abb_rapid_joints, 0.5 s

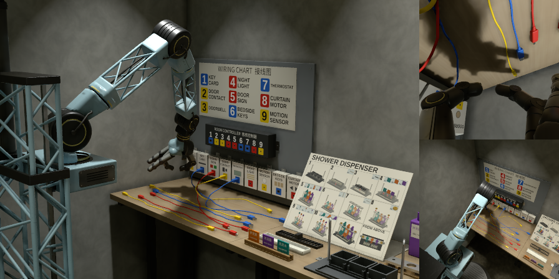R joints 16 49 33 106 -3 20 -138, 735 215 98, 13 41 -90, -83 54 13, 23, tips 0 -25 158, 30 125 157, 0 22 160, -30 124 158. Torso joints 511. Base. Camera -884 -1632 700, 69 70 -18, 71 -70 0
MoveAbsJ [16.1,49.0,33.3,106.0,-2.7,19.6,-137.8], vmax, fine, tool0;
g_MoveTo 23.5;
Set_thumb [0.0,-24.7,157.9];
Set_index [30.3,124.5,156.7];
Set_middle [0.0,22.0,160.1];
Set_ring [-30.3,123.6,158.0];
Set_torso [510.9];
Set_base [0.0,0.0,0.0];

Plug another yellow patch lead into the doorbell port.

MoveAbsJ [12.3,55.0,38.0,101.5,-10.4,28.3,-151.3], vmax, fine, tool0;
g_MoveTo 23.3;
Set_thumb [0.0,-24.8,158.1];
Set_index [30.3,124.5,156.8];
Set_middle [0.0,22.1,160.1];
Set_ring [-30.3,124.3,157.5];
